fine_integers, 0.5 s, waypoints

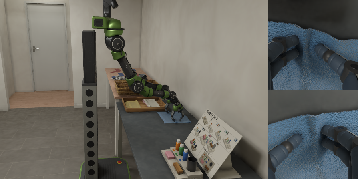R 635 -109 820, 0 1 -100, -99 11 1, 31, tips 0 -27 146, 12 21 147, -12 21 147. L 639 90 820, 1 0 -100, 100 7 1, 24, tips 0 11 147, 12 -29 147, -12 -30 147. Base. Camera -21 -1920 1632, 14 95 -28, 99 -14 3
63541,-10946,81976,-20994,23353,135,3077,0,-2699,14577,1151,2084,14739,-1152,2092,14746,63901,8986,82006,21386,22983,115,2357,0,1106,14668,1152,-2920,14715,-1151,-3003,14672,0,0,0

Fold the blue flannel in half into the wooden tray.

63587,-10992,81674,-20996,23359,110,0,0,-338,13670,1151,128,13951,-1152,69,13940,63912,9033,81743,21406,22979,130,0,0,-1283,13420,1152,-888,14123,-1152,-1153,14195,4,0,-1
